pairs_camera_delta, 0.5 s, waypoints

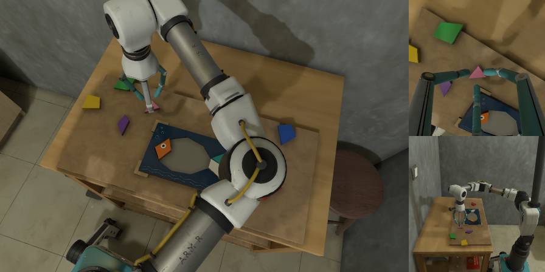R -157 -104 778, -5 40 92, 96 29 -7, 34, tips 0 -23 199, 20 11 200, -21 12 200. Base. Camera 734, 3 -40 -92

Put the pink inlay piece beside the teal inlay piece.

position x=+3 y=+10 z=+19 rotation rx=-0.2 ry=+1.1 rz=-1.1 grip=+1 index index_x=+0 index_y=+0 index_z=+0 middle middle_x=+0 middle_y=+0 middle_z=+0 | base forward=+0 left=+0 turn_left=+0.0
